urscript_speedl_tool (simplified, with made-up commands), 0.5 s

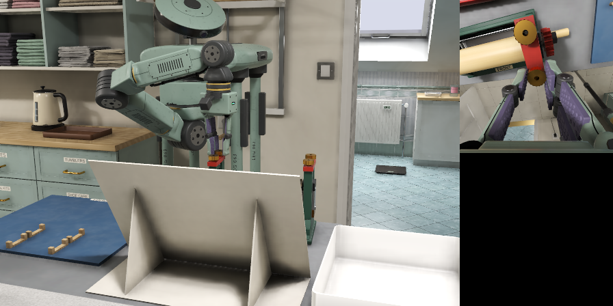R -30 286 1329, 0 100 0, -89 0 45, 24. Base. Camera 1358, 0 22 98, 100 1 0

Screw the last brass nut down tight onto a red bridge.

speedl(in_tool([0.000, 0.000, 0.000, 0.00, 0.00, 1.21]), a=5)
rq_move(212)
set_base([0.000, 0.000, 0.000])
